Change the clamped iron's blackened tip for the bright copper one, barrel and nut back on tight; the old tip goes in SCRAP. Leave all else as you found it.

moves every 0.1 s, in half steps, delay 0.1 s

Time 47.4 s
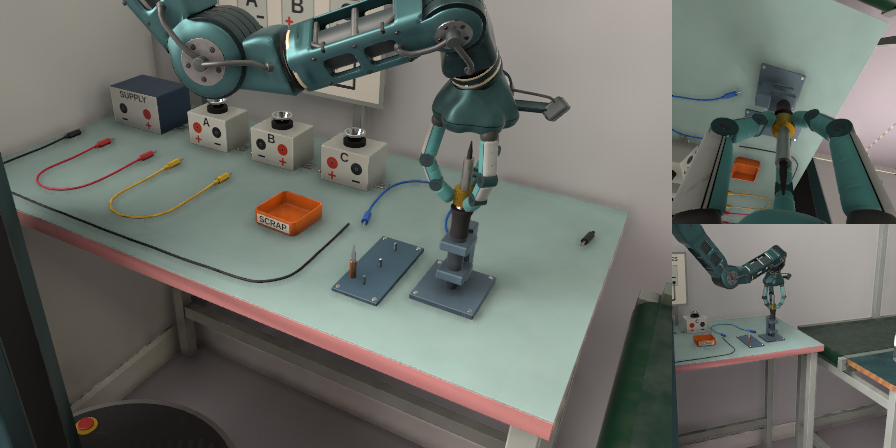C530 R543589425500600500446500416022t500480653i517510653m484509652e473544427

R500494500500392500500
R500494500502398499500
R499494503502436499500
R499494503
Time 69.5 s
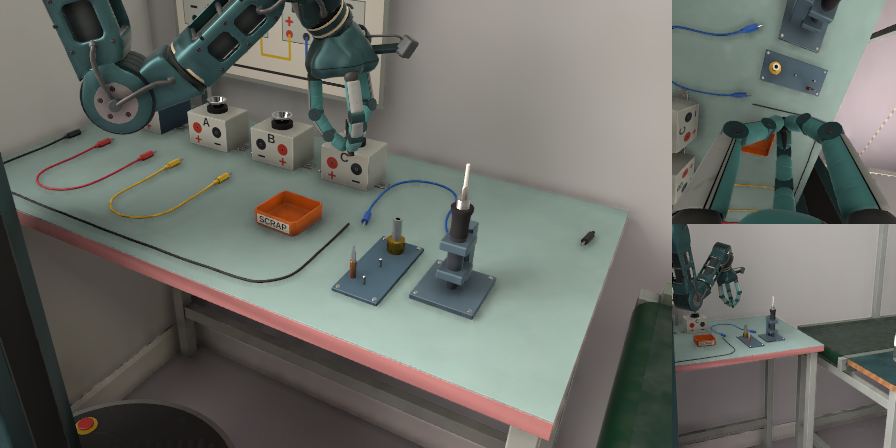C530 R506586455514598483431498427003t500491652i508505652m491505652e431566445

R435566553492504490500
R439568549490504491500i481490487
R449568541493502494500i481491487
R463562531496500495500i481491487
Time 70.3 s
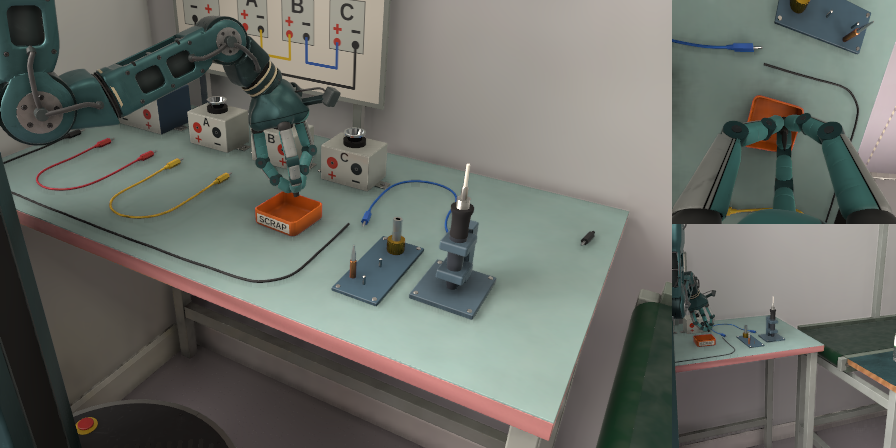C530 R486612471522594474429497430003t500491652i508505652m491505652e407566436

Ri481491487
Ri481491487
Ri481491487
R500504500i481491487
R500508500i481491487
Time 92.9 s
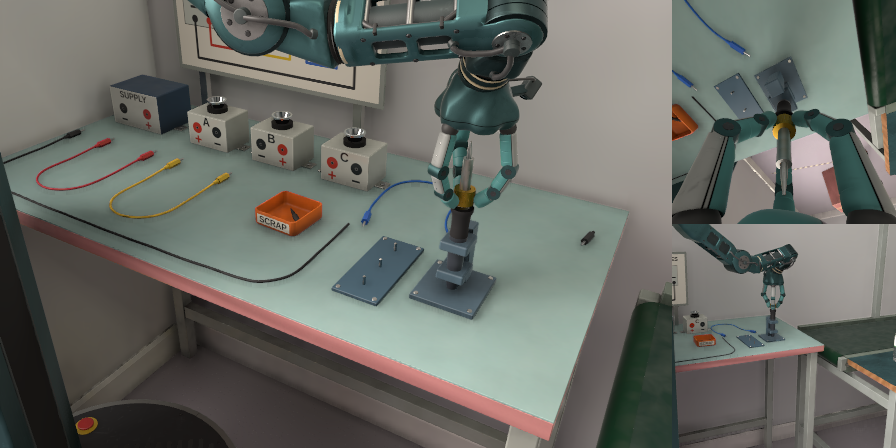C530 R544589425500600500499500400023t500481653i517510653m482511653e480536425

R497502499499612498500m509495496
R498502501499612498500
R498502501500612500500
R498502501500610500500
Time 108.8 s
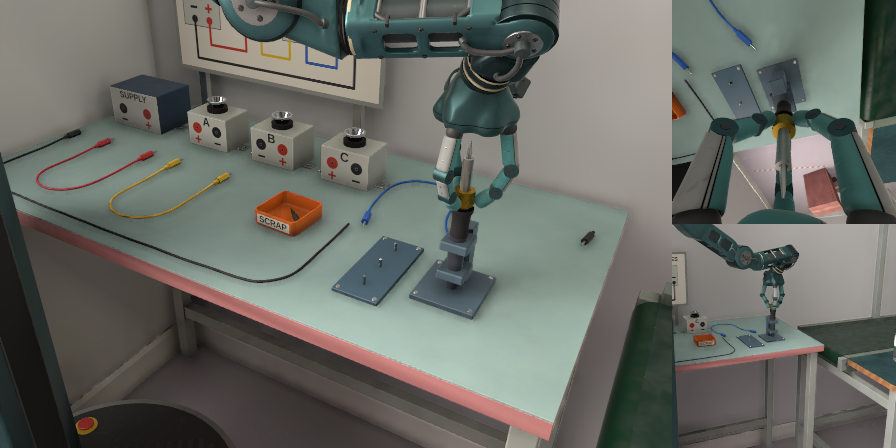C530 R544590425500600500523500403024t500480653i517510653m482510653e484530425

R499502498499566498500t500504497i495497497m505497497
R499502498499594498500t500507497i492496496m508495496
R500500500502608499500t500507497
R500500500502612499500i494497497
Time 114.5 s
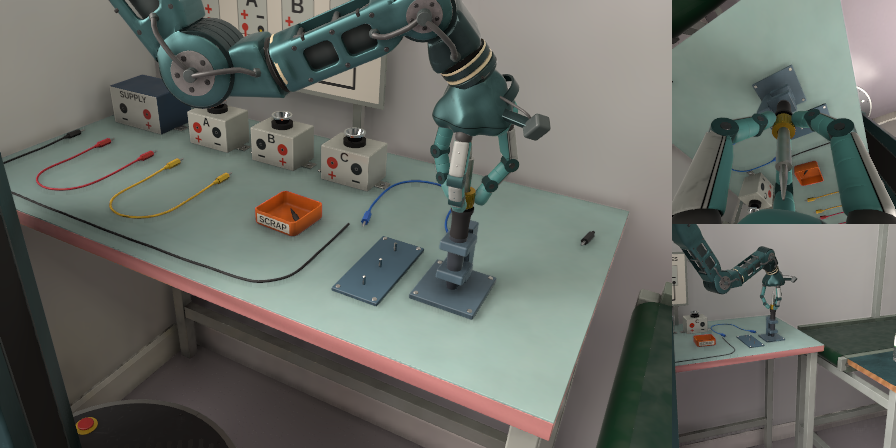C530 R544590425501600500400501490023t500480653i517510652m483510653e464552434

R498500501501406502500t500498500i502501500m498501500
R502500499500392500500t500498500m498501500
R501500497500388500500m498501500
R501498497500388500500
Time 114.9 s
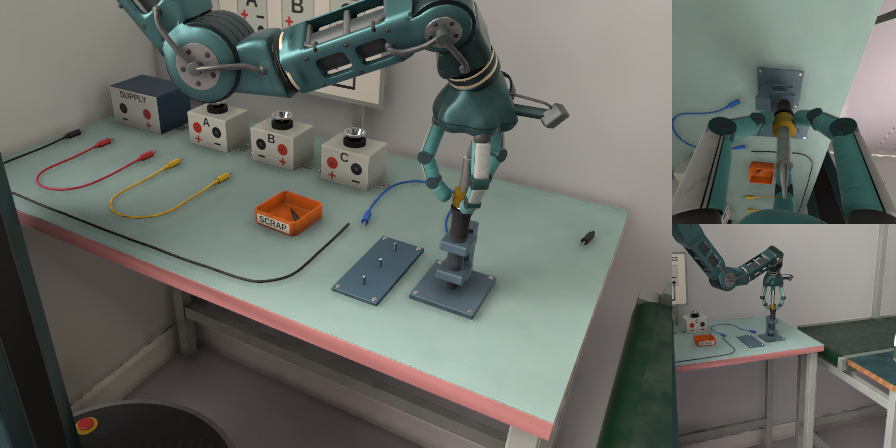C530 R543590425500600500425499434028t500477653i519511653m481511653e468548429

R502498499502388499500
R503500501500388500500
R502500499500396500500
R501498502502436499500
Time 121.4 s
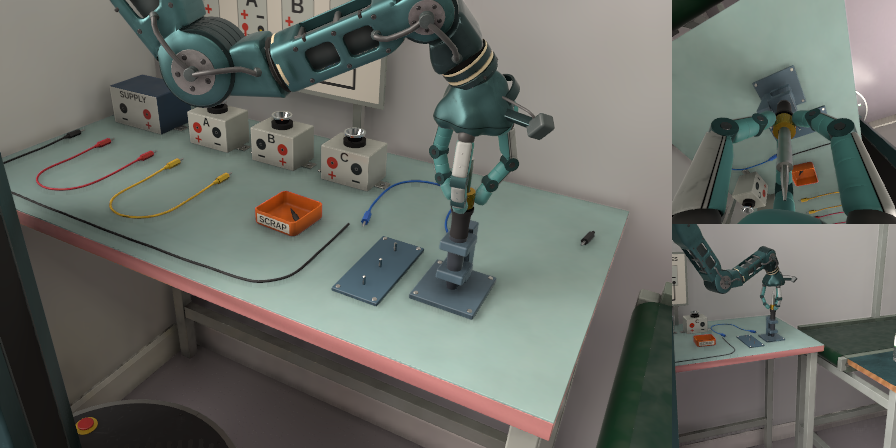C530 R544590425500600500401500483025t500479653i518510653m482510653e464552434

R499500498500392500500i502501500m497502500
R502500499500388500500m498501500
R502500499500388500500
R502500499500388500500
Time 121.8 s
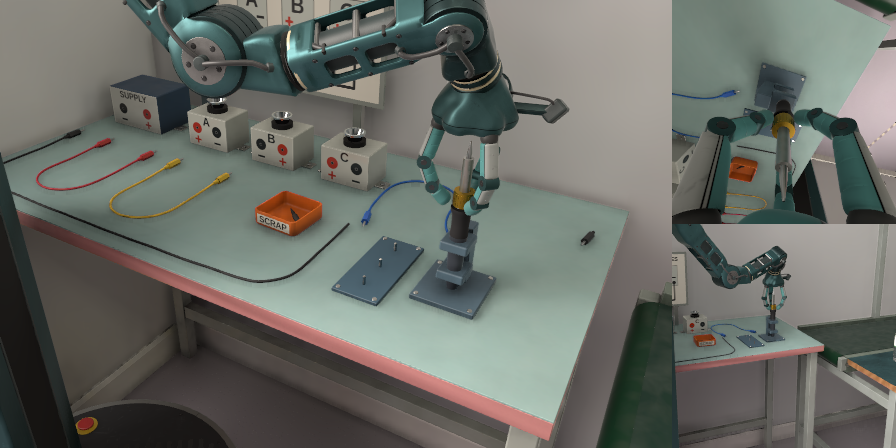C530 R543590425500600499449499414030t500477653i520512653m479512653e473543427

R502500499500388500500
R501498502502396499500
R501498502503436501500m501500499
R500498500501478502500
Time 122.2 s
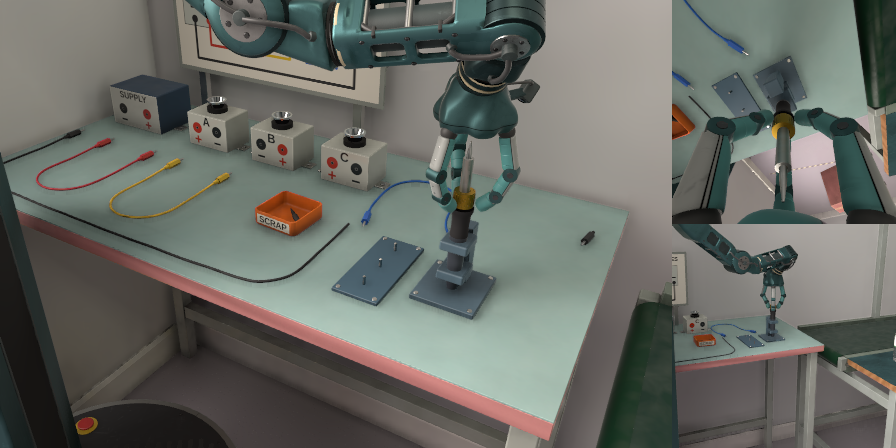C530 R544590425501600500523500403030t500477653i520512653m479512653e484530424

R498500501500496500500
hold
R500500500
Rt500504499i496498499m502499500
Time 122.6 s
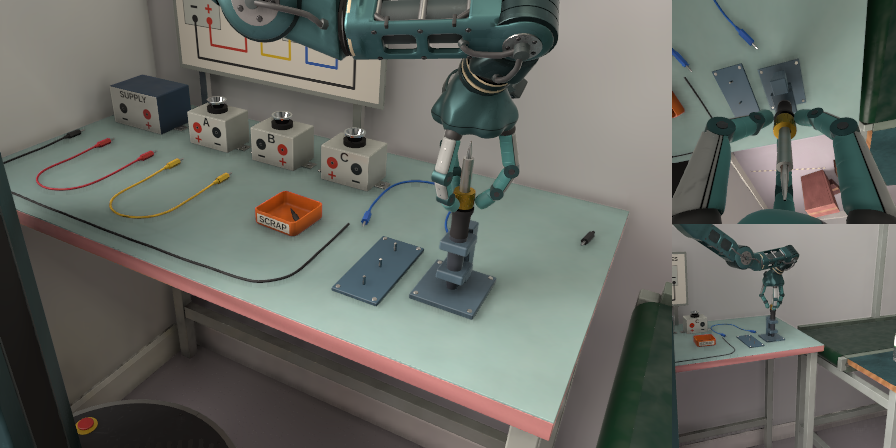C530 R543590425500600500527500404030t500477653i520512653m480512652e484530425

R502500499500504500500t500506499i495497499m504498500
R502500499500508500500t500506500i495497500
R500500500500518500500t500504500i496497500m504498500
R500500500500534500500t500501499i498499499m502499499
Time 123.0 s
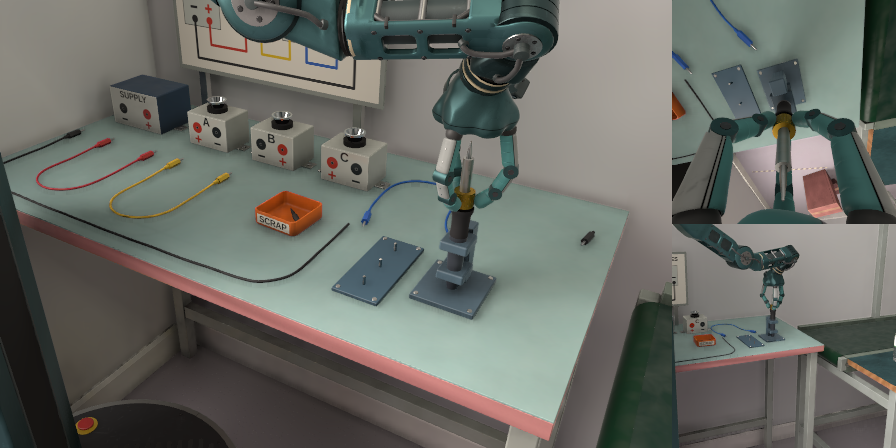C530 R544590425500600500523500403023t500481653i517510653m482510653e483531424

R499502498498566501500t500505497i494496496m506496497
R499502498498594501500i493496496m507496496
R500500500500608500500t500507498i493496497m507496497
R498500501499612498500t500506498
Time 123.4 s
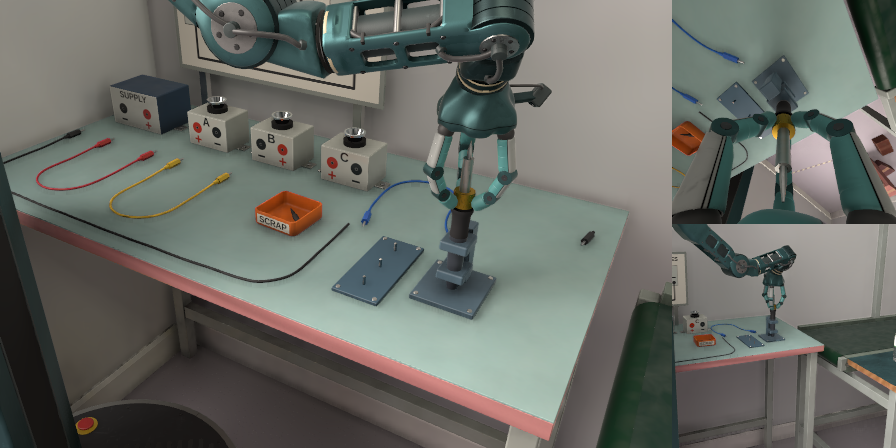C530 R544590425500600499470499405021t500481652i516509652m483510652e474542426

R498500501499612498500
R498500501502610499500
R498502501502612499500
R500500500500604500500
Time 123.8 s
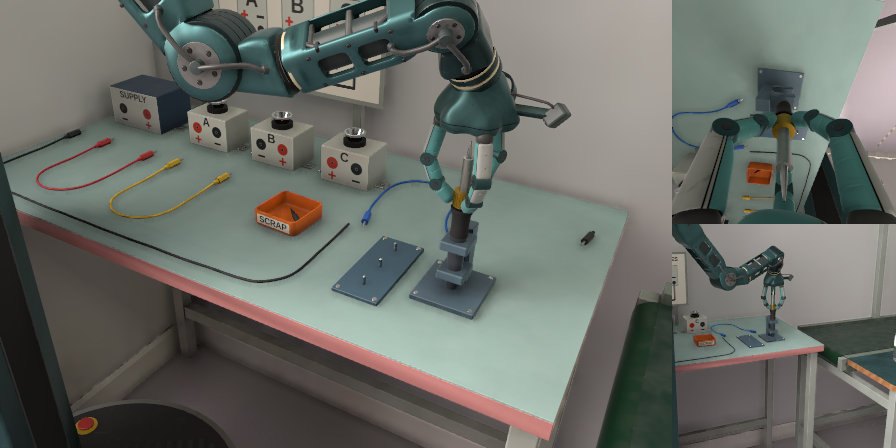C530 R544590425500600500409500458021t500481653i516509652m483510652e465551432

R500500500500566500500
hold
hold
hold
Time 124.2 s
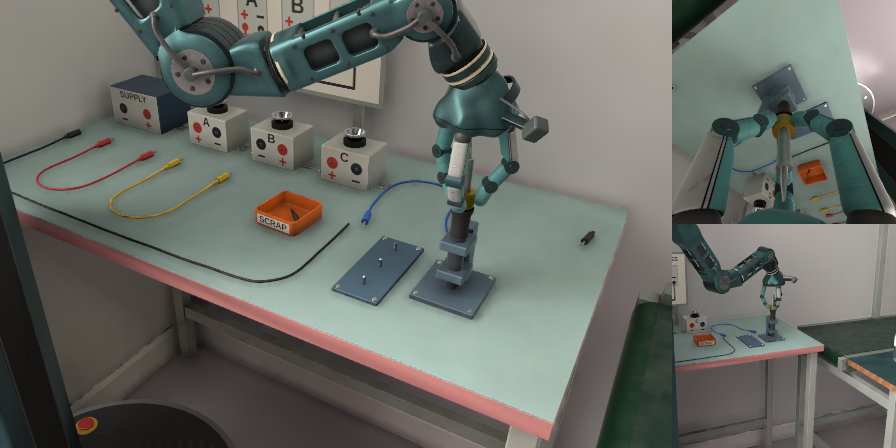C530 R544590425500600501400500497021t500481652i516509653m483510652e464552434

R500500500500498500500t500503499i496498499m503498499
R500500500500492500500t500499500i500500501m501500500
R500500500500482500500i501500500m499500500
R500500500500466500500t500498500i501501500m499501500
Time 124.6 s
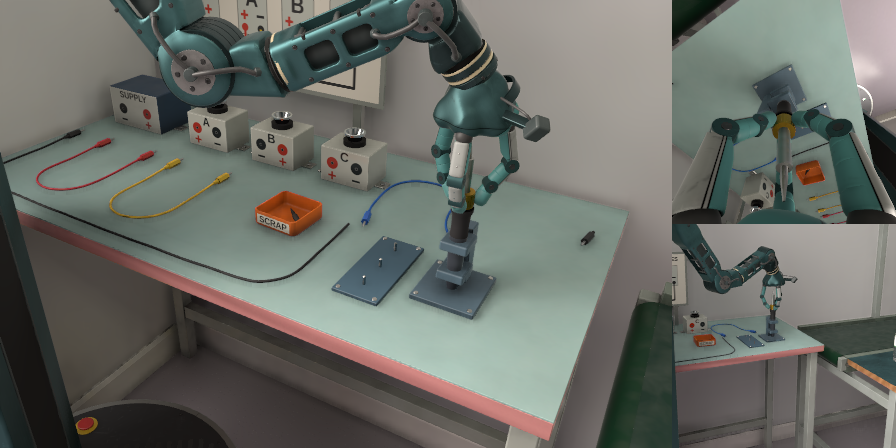C530 R544590425500600500400500490024t500480653i517510653m482510653e464552434

R500502500498434501500t500498500i502501499m498501500
R500502500498406501500t500497500m497501500
R500500500500392500500i502501500
R501498497502388499500i502501500m499500500
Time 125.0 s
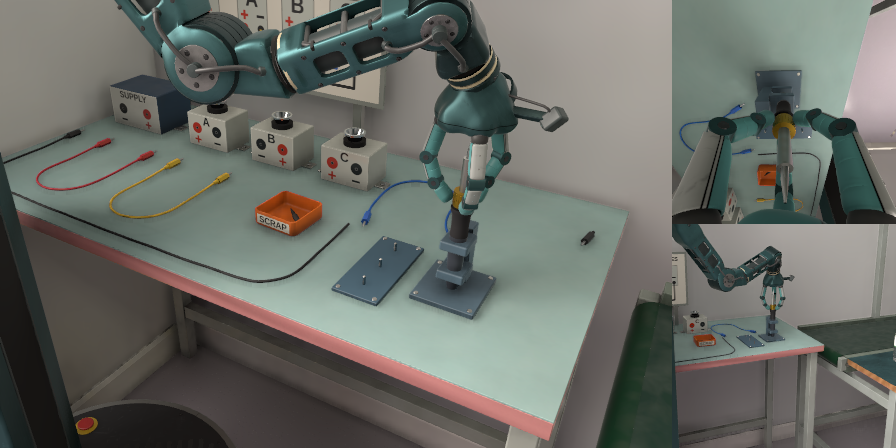C530 R543590425500600499418499442028t500477653i519511653m480511653e466550431

R502498499502388499500
R502500499500388500500
R502500499500388500500
R501498502500396500500
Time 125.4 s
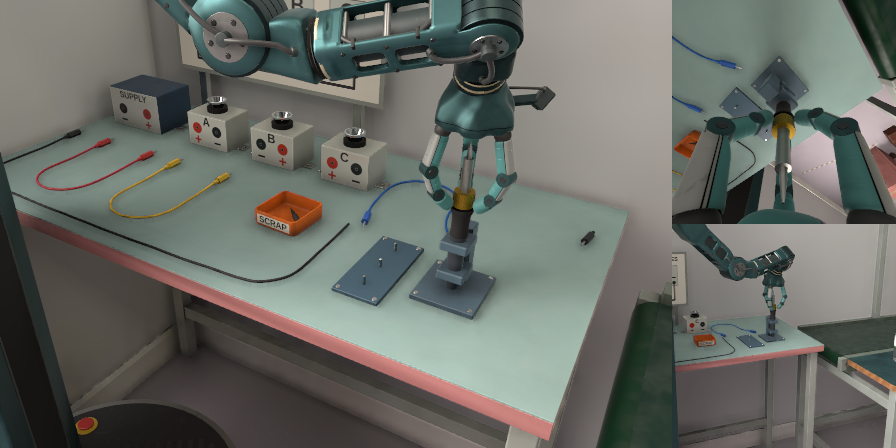C530 R544590424500600500499500400030t500477653i520512653m480512653e480536425

R501498502501436502500
R499500503501478502500
R498500501500496500500
hold
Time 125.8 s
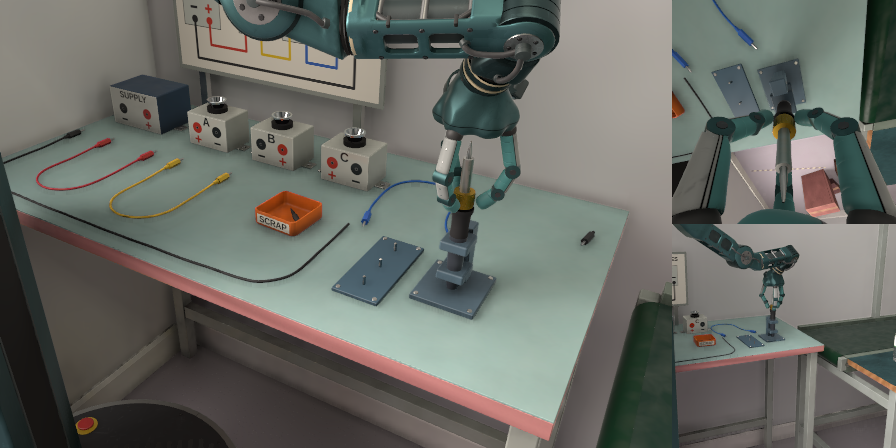C530 R543590425500600500528500404030t500477653i520512653m480512653e484530425

hold
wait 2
R502500499
R502500499
R502500499
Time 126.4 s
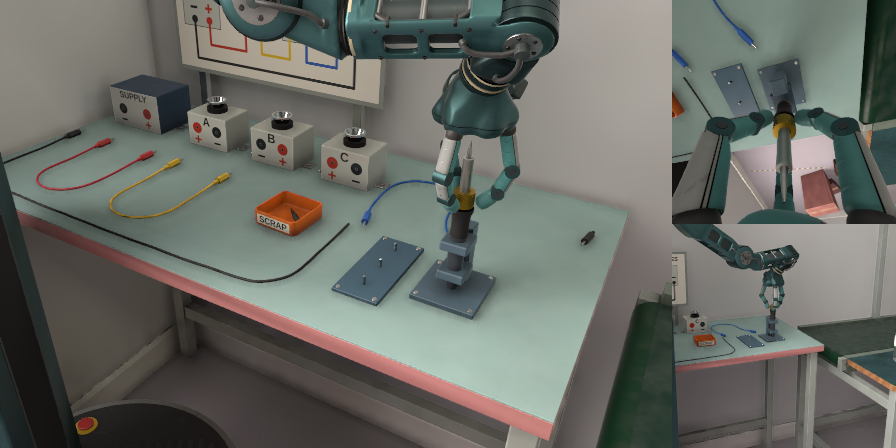C530 R544590425500600500527500404030t500477653i520512653m480512653e485530425

hold
hold
hold
R500500500500504500500t500506500i495497500m505497500
R499500498500508500500
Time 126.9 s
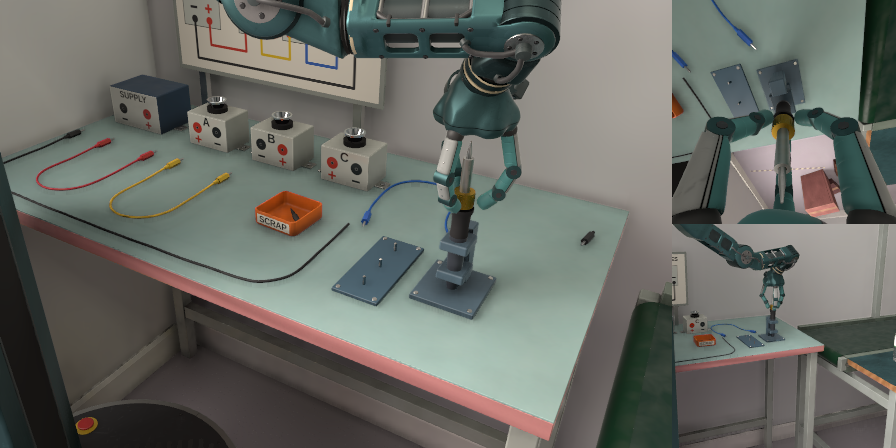C530 R544590425500600500527500404030t500477653i520512653m480512653e485529425

R497500499500518500500t500506500i495497500m505497500
R500500500500534500500t500501499i495497499m500500499
R500502500500566500500t500505498i496498498m505497498
R500502500500594500500t500508497i492495496m509495496
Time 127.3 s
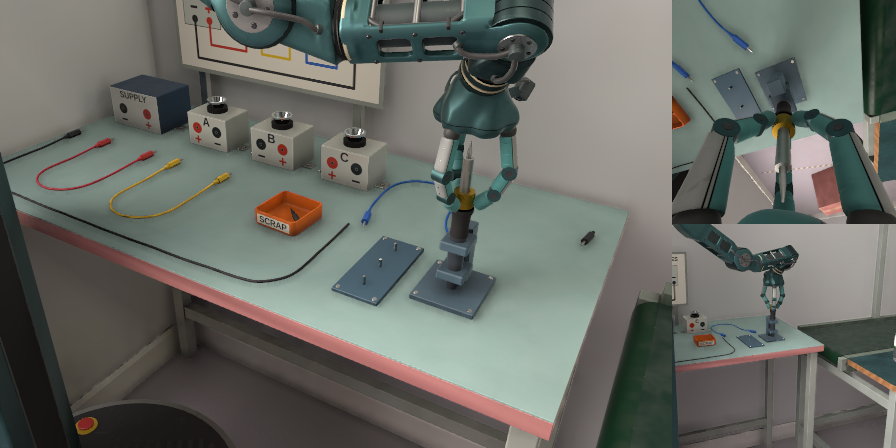C530 R544590425500600500507500400023t500480653i516509653m482510653e480536425

R498500501500608500500t500508497i493496496m510494496
R498500501500612500500
R498500501499612498500m508495496
R498500501499610498500
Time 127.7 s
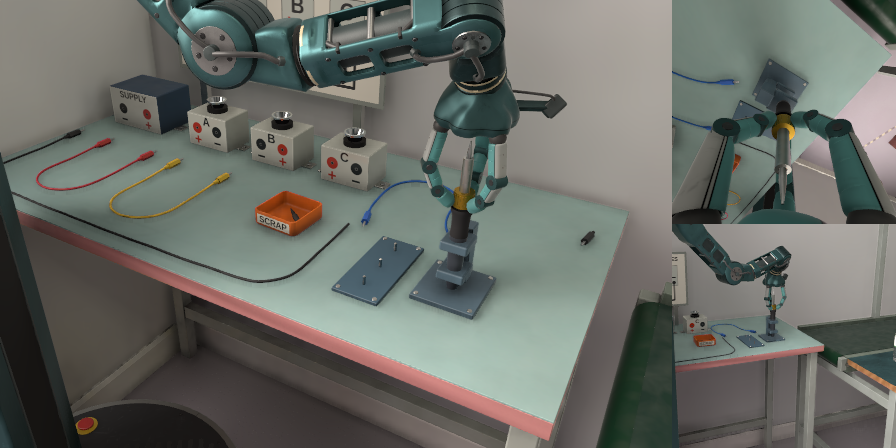C530 R544590425499600500441500419021t500481653i516509652m483510653e471545428

R500500500500610500500
R501500502500604500500
R501500502499566498500
R501500502499524498500
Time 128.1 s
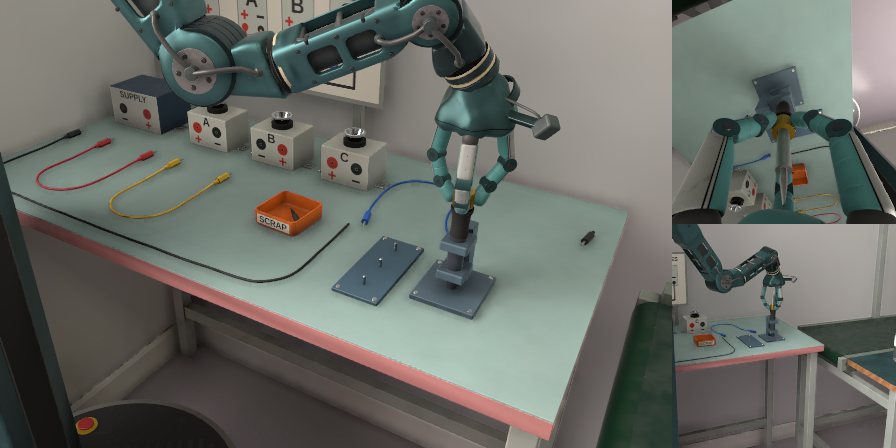C530 R544590425500600500401500486021t500481653i516509652m483510653e464552434

hold
hold
R501500502500496500500t500505498i495497498m506496497
R501500502500492500500t500502499i498499499m502499499
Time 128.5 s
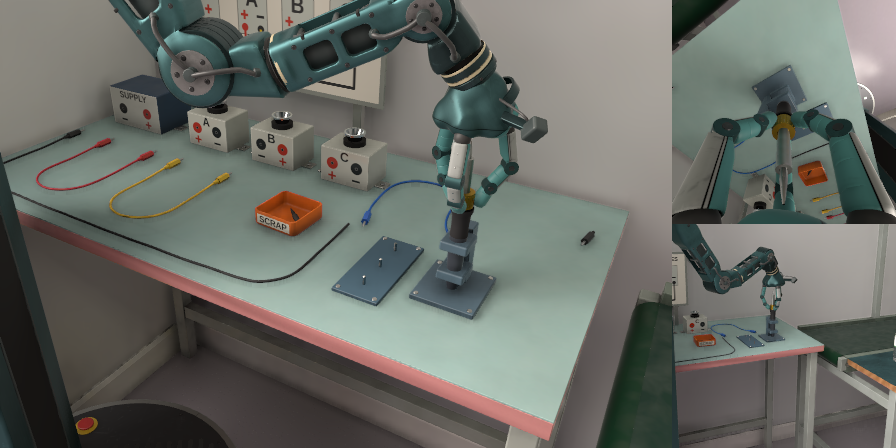C530 R544590425500600500400500497021t500481653i516509652m483510653e464552435

R500500500501482502500t500499500i501500500m499500500
R500500500501466502500t500499500m499501500
R500500500500434500500t500498500i502501500m498501500
R500500500500406500500t500498500m498501500
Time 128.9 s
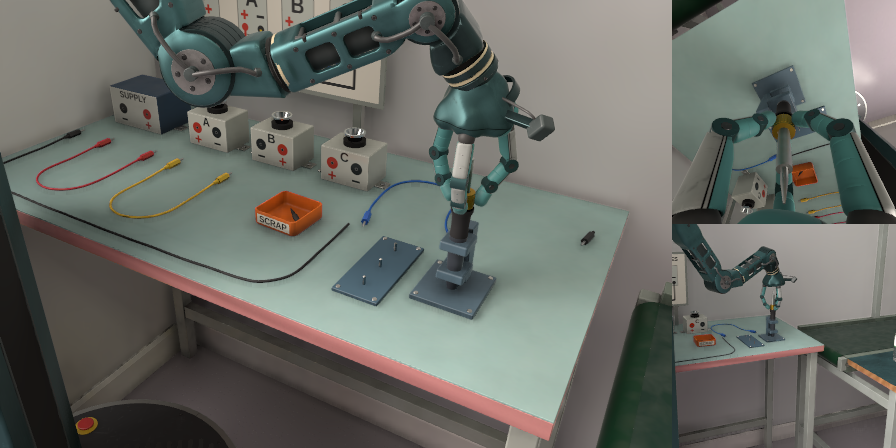C530 R544590425500600500403500477025t500480653i518510653m482511653e465551432

R502500499500392500500t500497500i503502500m497502500
R501500497500388500500i502501500m498501500
R501500497500388500500
R502500499500388500500t500500499m500500499
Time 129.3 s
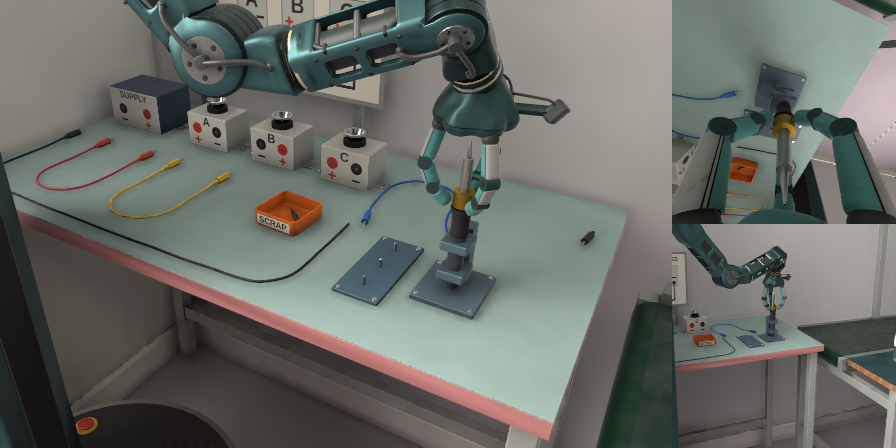C530 R544591425500600499440499420030t500477653i520511653m479512653e471546428

R502500499501388502500
R501498502501396502500m501500500
R499498503502436499500
R499500503502478499500
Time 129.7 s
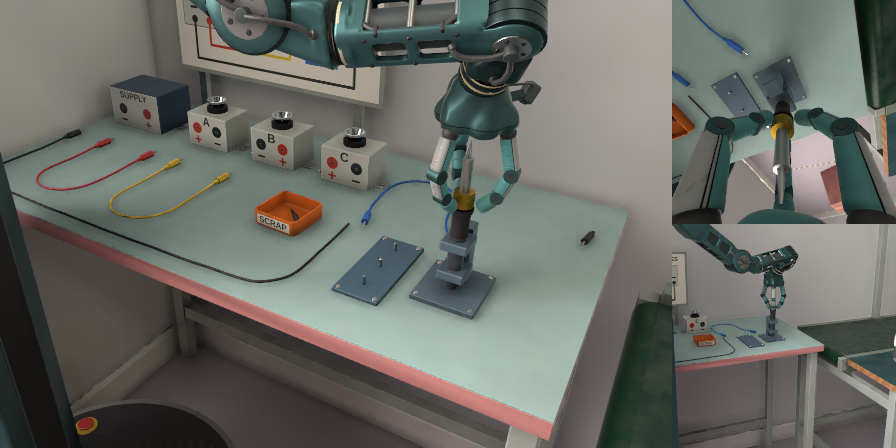C530 R544590424500600499517499402030t500477652i520512653m479512652e483532425

hold
hold
R499500498500502500500t500502500i497498499m503498499
R502500499500508500500t500505500i495497499m505497499
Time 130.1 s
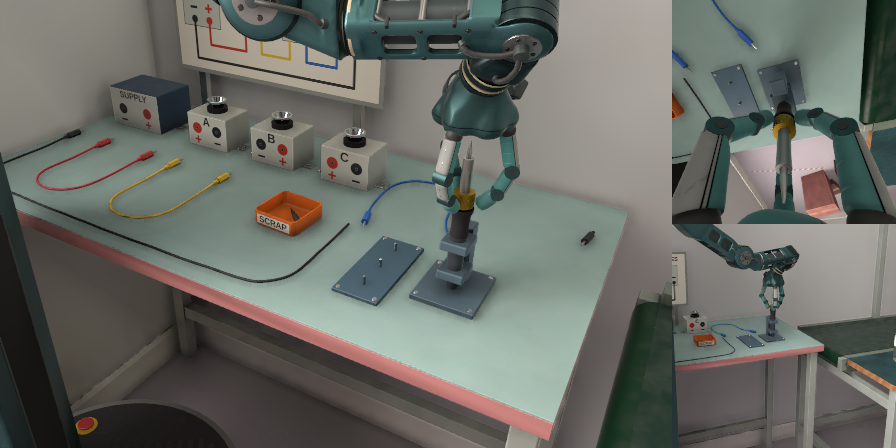C530 R544590425500600500527500404030t500477652i520512653m480512653e484530424

R502500499500518500500i495497500m505497500
R500500500500534500500t500505500i496498500m501499500
R500500500498566501500t500502499i498499499m502499499
R500502500498594501500t500505497i495497496m507496496
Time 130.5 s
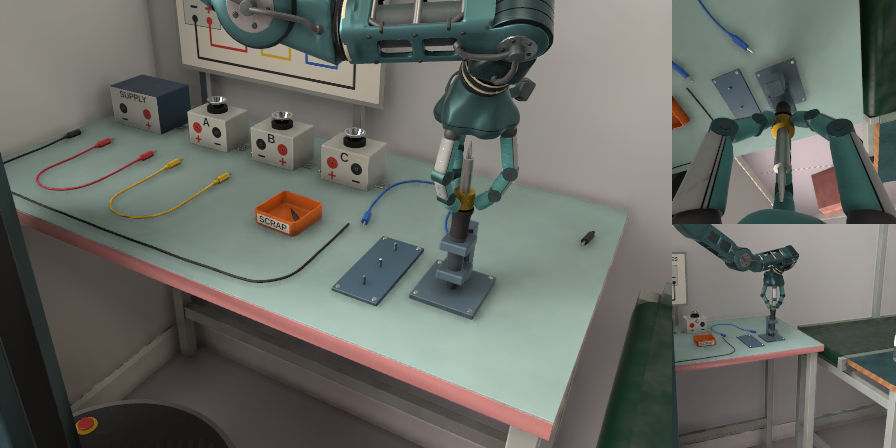C530 R544590425500600500507500400023t500480653i516510653m482510653e480536425

R499502498500608500500i494497496
R497500499502612499500t500506498i493496497m508495496
R498500501499612498500i494497498
R498500501499612498500
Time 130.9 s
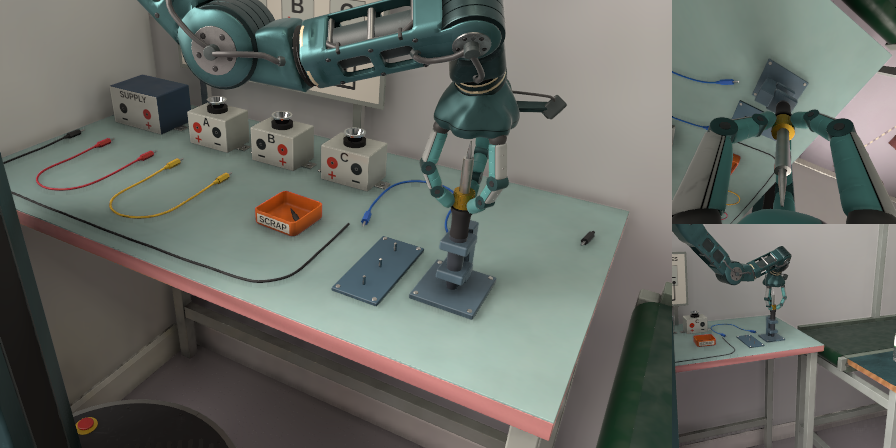C530 R544591424500600500441500419022t500480652i516509652m483510652e471545427

R498500501500612500500
R501500502500604500500
R501500502499564498500
R501498502499522498500
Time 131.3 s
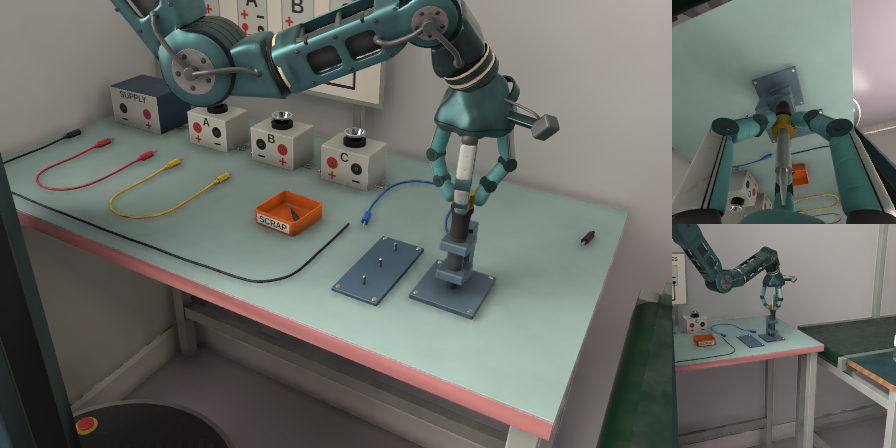C530 R544591425500600500400500493021t500481652i516509652m483510652e464552434

R502498499500504500500
R502500499t500503498i495498498m505497498
Rt500502499i496498499m504497499
R500500500500496500500t500501500i499499500m502499500
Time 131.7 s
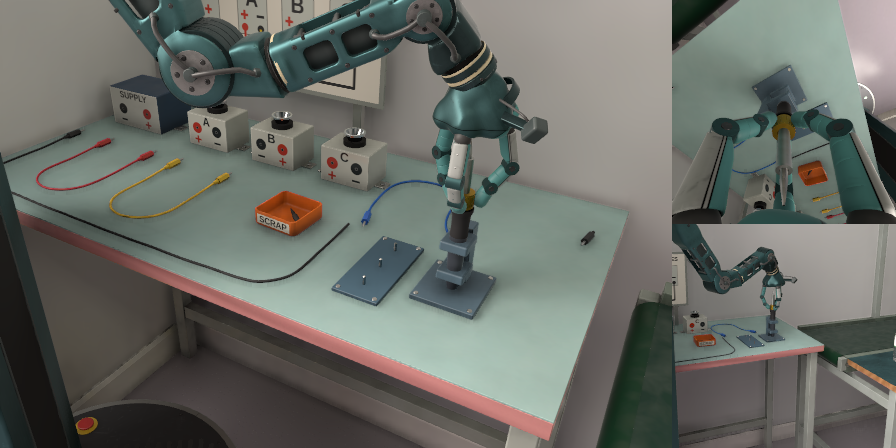C530 R544591425501600500400501497021t500481652i516509652m483510652e464552435

R500500500500492500500t500499500i501500500m500500499
R500500500501482502500t500499500m499500499
R500500500501466502500t500498499i502501499m498501499
R500500500500434500500t500498500i502501500m498501500
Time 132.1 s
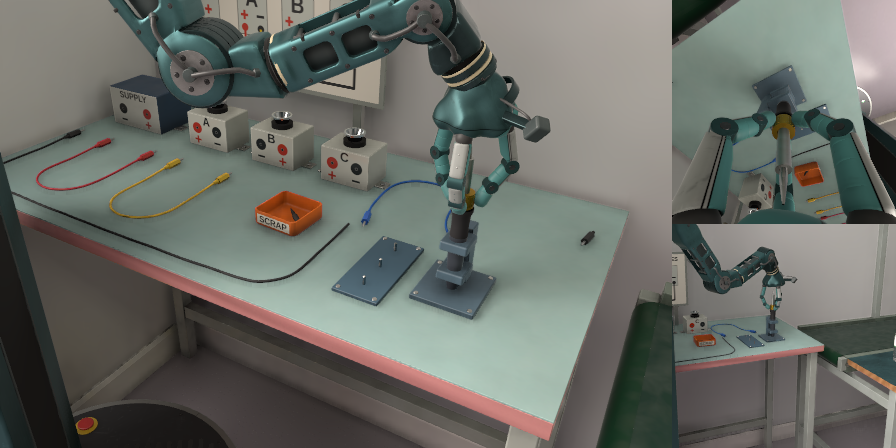C530 R544590425500600500401500487025t500479653i517510653m481511652e464552433

R500502500500406500500
R500500500500392500500i502501500
R501500497500388500500t500499500
R502500499500388500500
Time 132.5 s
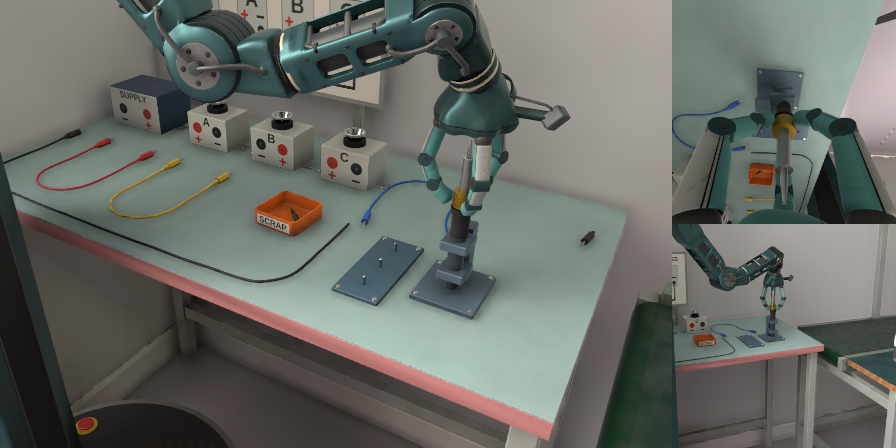C530 R543591425500600499425500434028t500478652i519511653m480511652e468548429

R502500499500390500500
R502498499500388500500
R500498500501396502500
R501498502503434501500
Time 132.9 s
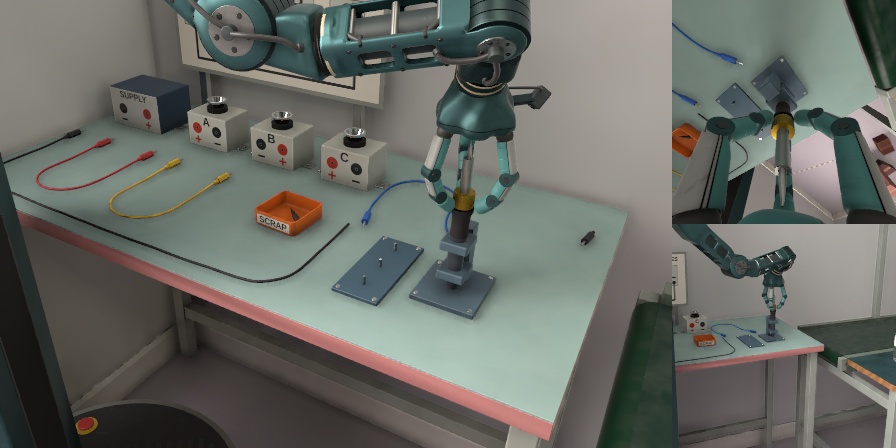C530 R544591424500600499508499400029t500477652i520512652m480512652e483532425

hold
hold
hold
R498500501500504500500t500503500i498499500m502499500
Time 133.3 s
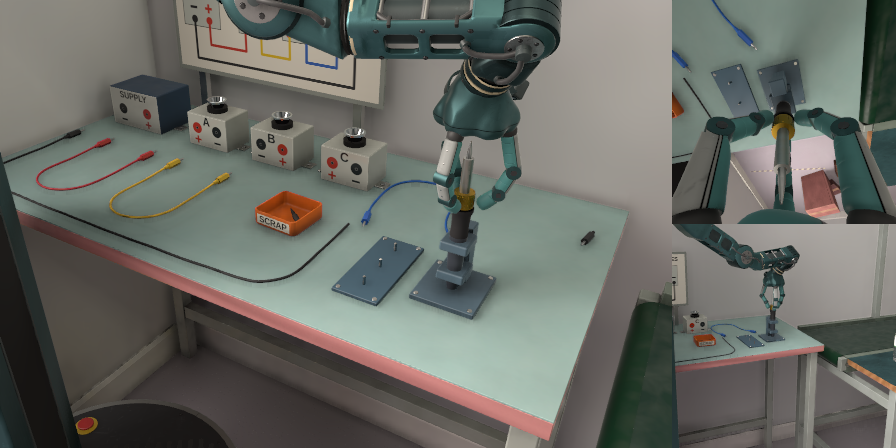C530 R544590425500600501527501404029t500477652i520512652m480512652e485529424

R500500500498508501500t500505500i496498500m504498500
R500502500498518501500
R500500500500534500500t500500499i496498500m504498500
R499500498499566498500t500501500i499499500m501499500
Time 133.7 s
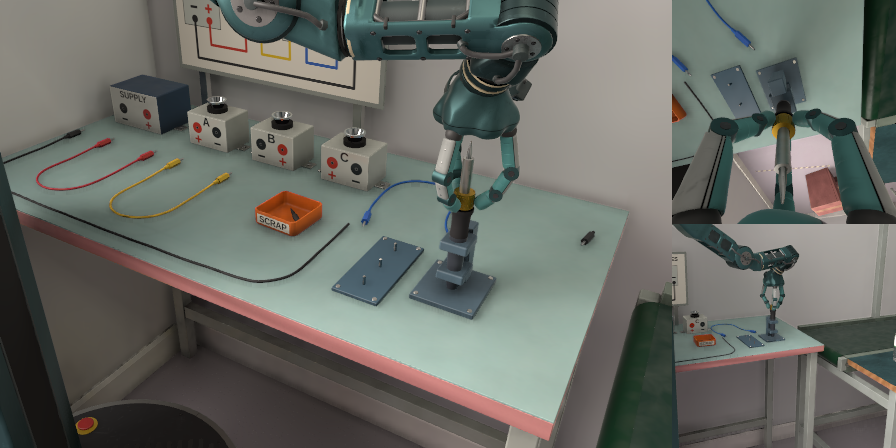C530 R544590425500600500517500401024t500480653i518510653m482510653e482533425

R499502498499594498500t500509496i491495495m510494495
R500502500500608500500t500517493i483490490m518490490
R500500500500612500500t500521489i477487485m523486484
R500500500500612500500t500520490m522487486
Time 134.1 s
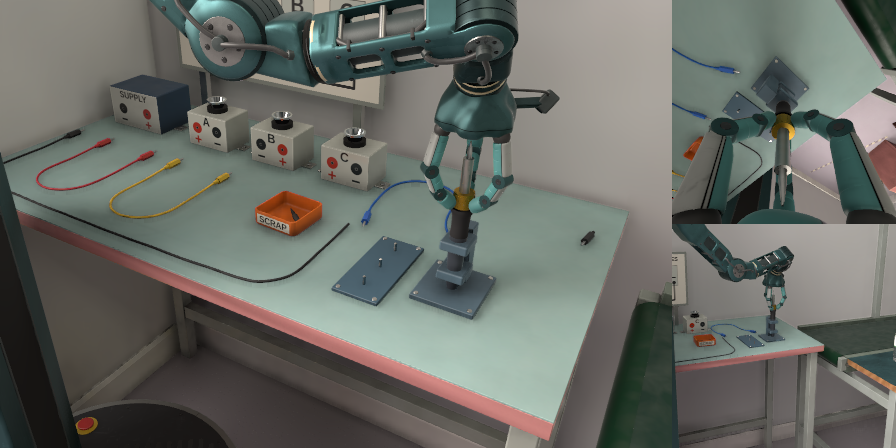C530 R544591425500600500460499409021t500481652i515509652m484509652e474543426

R498500501499610498500i479488487
R498498501499612498500m522487486
R500498500501604497500m522487486
R503498501501566497500
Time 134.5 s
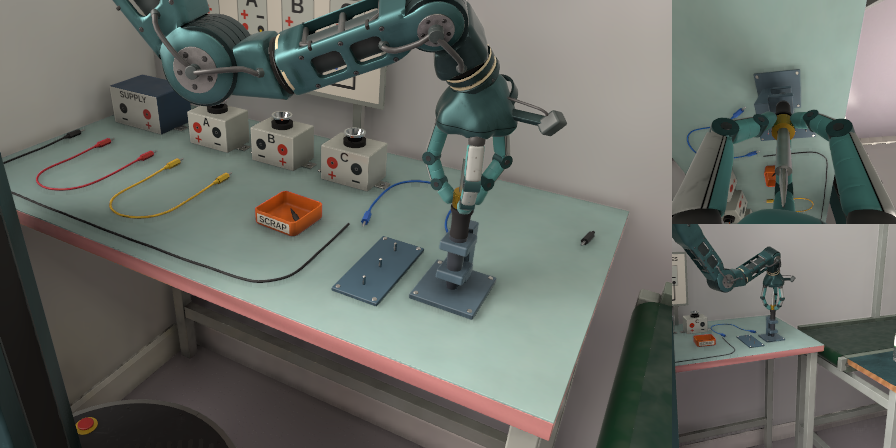C530 R543591425500600500405500468019t500481652i515509651m484509652e465551432

R503498501500524500500
hold
hold
R500498500500496500500t500514493i484490490m517490490
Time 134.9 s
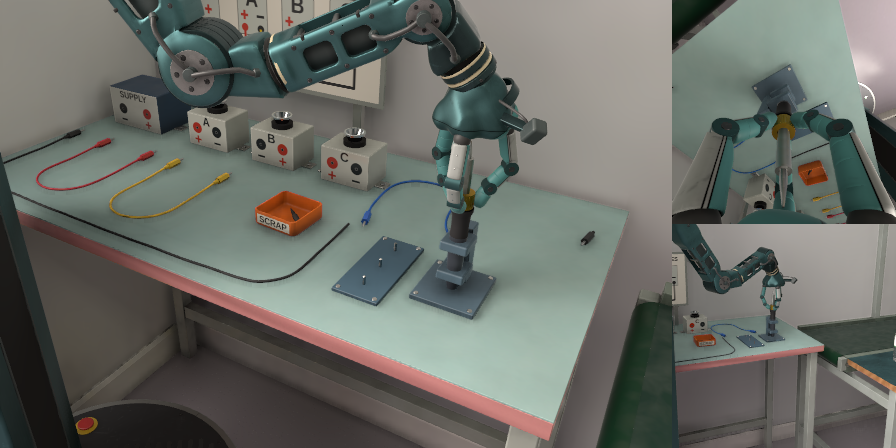C530 R544591425500600500400500497019t500482652i515509651m484509652e464552435

R500498500500494500500t500505498i494497497m506496497
R500498500500492500500t500499500i501500500m499500500
R500498500500488500500t500499500
R500500500500482500500t500498500i501501500m499501500
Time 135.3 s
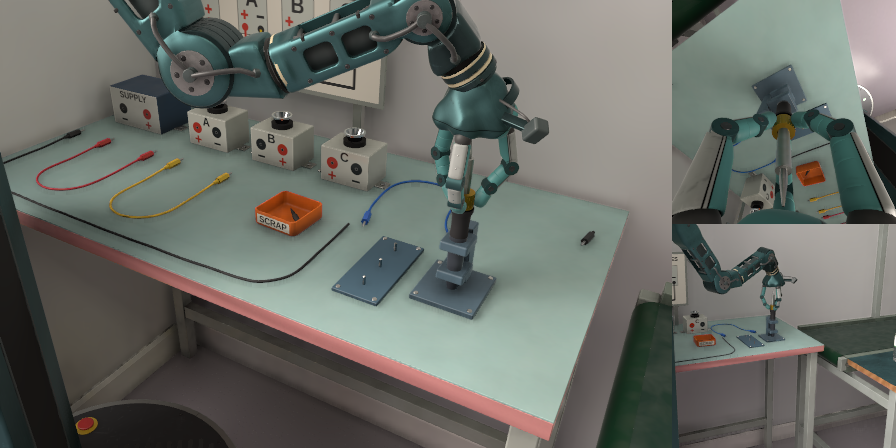C530 R544591425501600500400501493023t500480652i517510652m483510652e464552434

R500500500500472500500i501501500m499501500
R500500500501440502500
R500502500499408503500
R500500500500392500500
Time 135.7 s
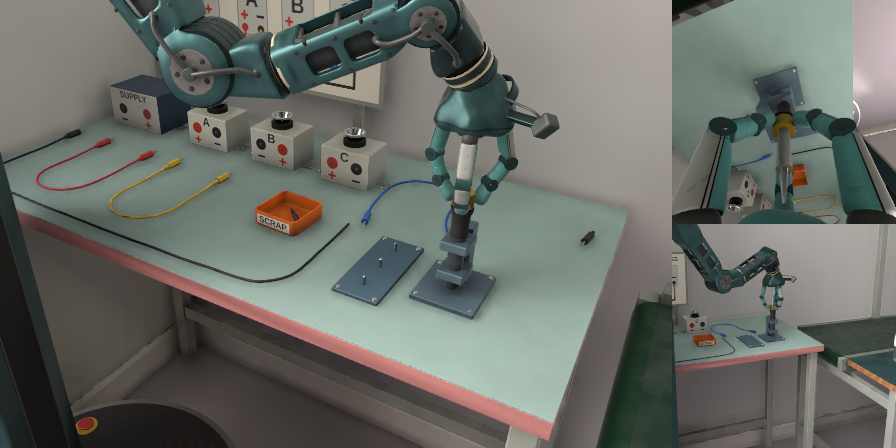C530 R544591425500600500409500460026t500478652i518510652m481511652e466550431

R499500498500388500500
R501500497500388500500
R502500499500388500500
R502500499502390499500
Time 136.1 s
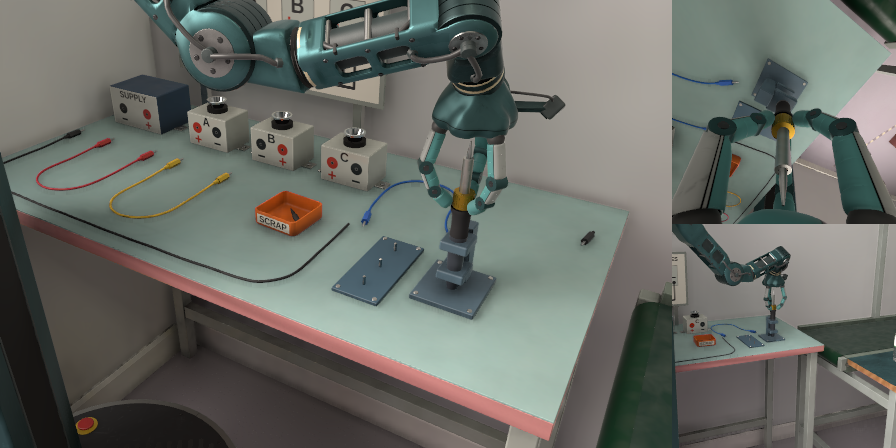C530 R544591424500600499468499405026t500478652i518510652m481511652e476540426

R501498502503396501500
R501498502501434502500t500500499
hold
R498500501t500499500i501500500
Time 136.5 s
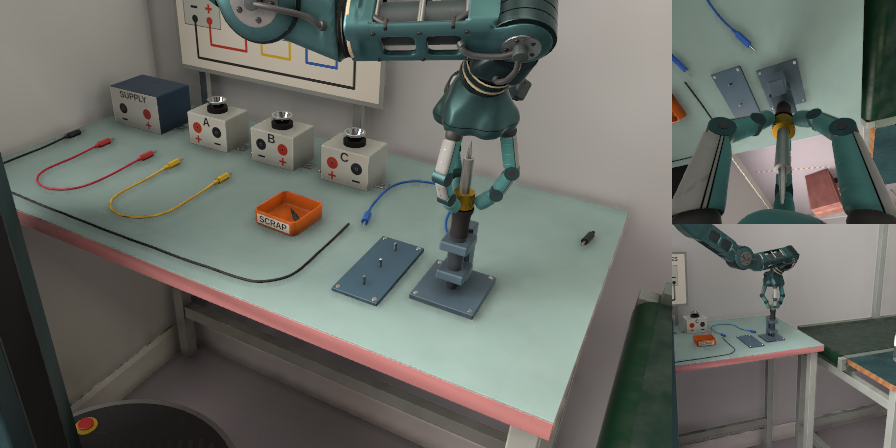C530 R544591425500600500527500404026t500478652i518510652m481511652e485529424

hold
R500500500500500500500
hold
Rm499500500
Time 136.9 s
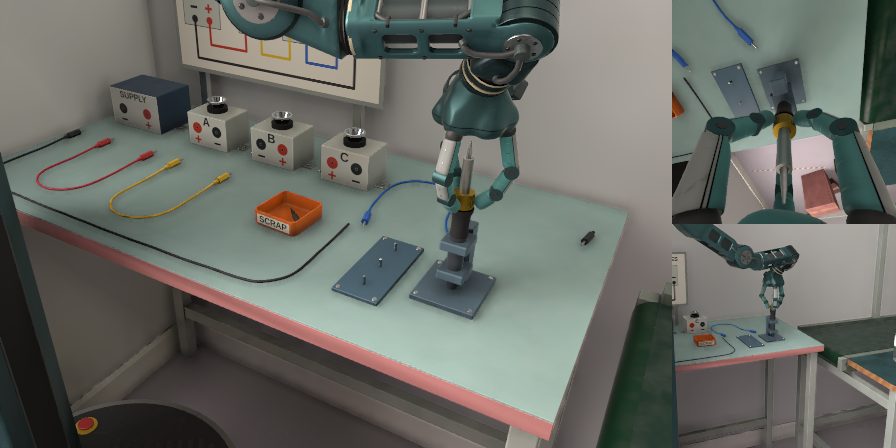C530 R544590425500600500527500404027t500478652i519511652m481511652e485529425

Rt500502500i498499500m502499500
R498500501500504500500t500504500i496498500m504498500
R498500501500508500500t500504500
R500500500500518500500t500504500i501500500m499500500
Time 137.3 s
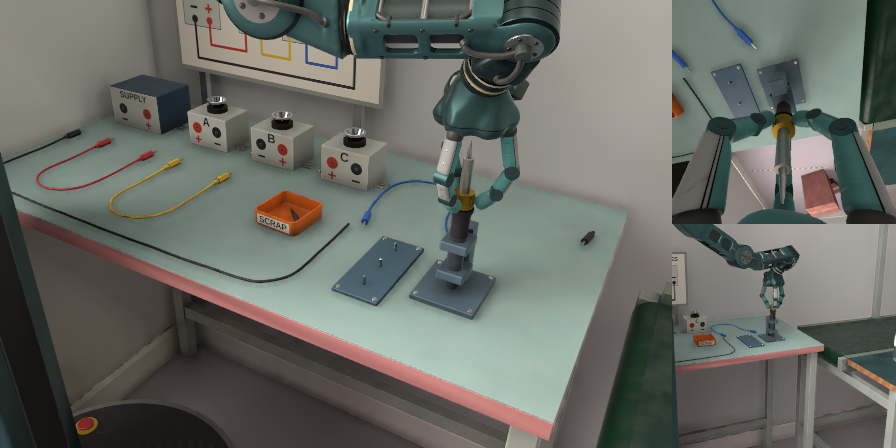C530 R544590425500600500526500404025t500479652i518510652m482510653e485530425

R500502500500534500500t500503498i495497497m506497497
R499502498499566498500t500510495i485491492m515491492
R499500498499594498500t500517491i477487486m523487486
R500500500500608500500t500518491i477487486m523487486
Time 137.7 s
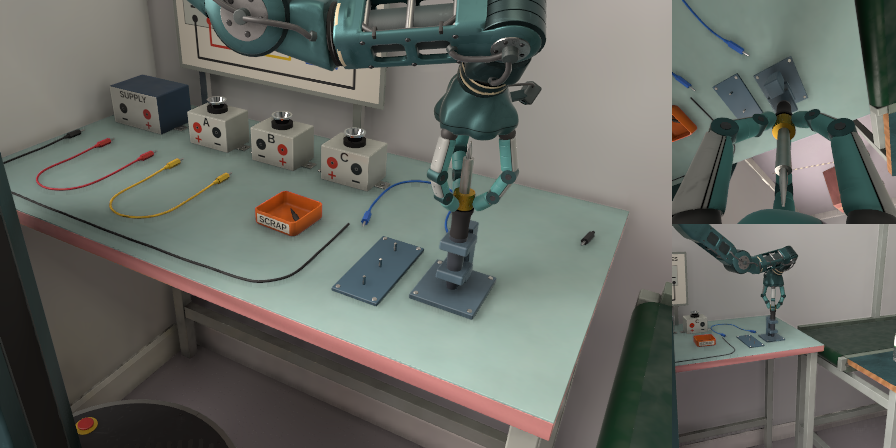C530 R544591425500600500498500400021t500481652i516509652m484509652e480536425

R500500500500612500500
R500498500500612500500
R500498500500612500500
R501500502501614497500i479488487
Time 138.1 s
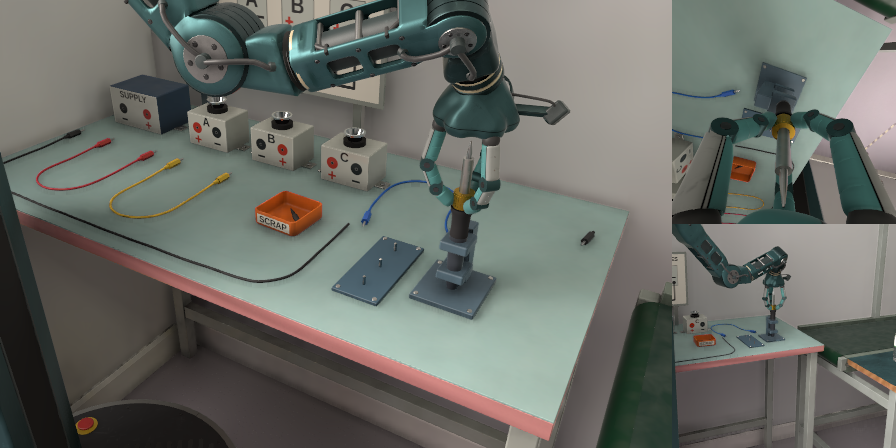C530 R543591424499600500420499440019t500481652i514508651m484509652e467549430

R501500502499606498500
R501498502499566498500
R504500505499524498500t500519490i483490489m524486485
R503500503500506500500
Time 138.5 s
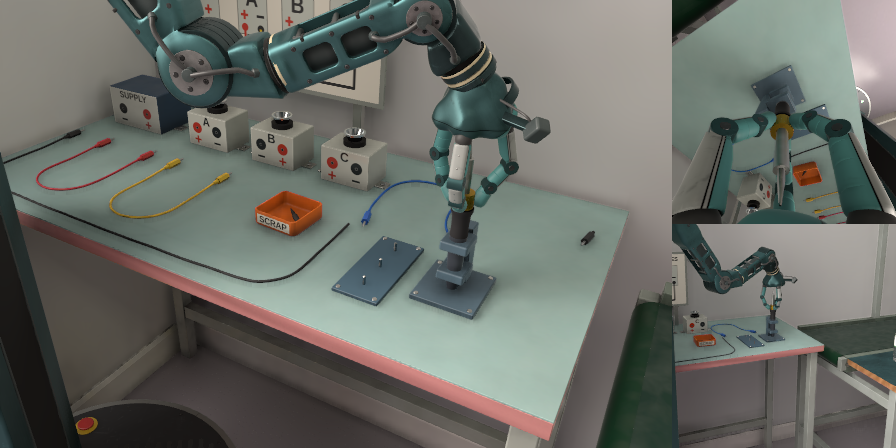C530 R543591424501600500400501496019t500481652i514508651m483510652e463552434

Ri481489488m524485485
hold
Rt500513493i485491491m518489489
R501500502501498502500t500505498i495497498m506496497
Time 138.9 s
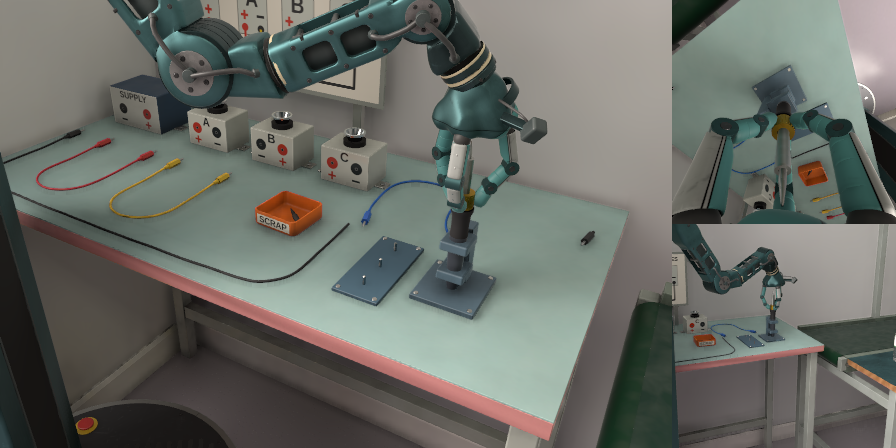C530 R544591424501600500400501497019t500482651i515508651m483510652e463552435

R501500502501496502500t500499500i501500500m499500500
R501500502500492500500t500499500m499501500
R501500502500486500500t500498500i501501500m499501500
R498502501500482500500
